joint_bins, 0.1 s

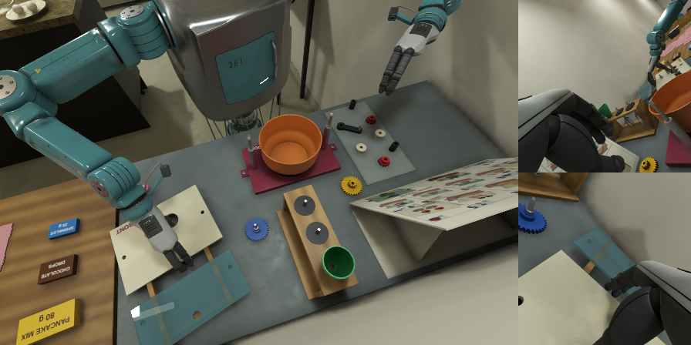R joints 101 84 -106 112 61 -45 41, 495 -419 30, 0 0 -100, 100 0 0, 96, tips 15 -12 123, 21 106 124, 4 106 125. L joints -45 111 51 113 158 -29 -66, 494 187 203, 21 -45 -87, -36 78 -50, 27, tips 15 -26 124, 21 -68 125, 4 -68 125. Torso joints 262. Base. Camera 737 -277 603, -46 20 -87, 52 85 -8

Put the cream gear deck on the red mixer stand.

128 128 128 128 128 129 128 255 128 128 128 128 128 128 128 128 128 128 128 128 128 128 128 128 73 128 128 128 128 128 128 128 128 128 128 128 128 128
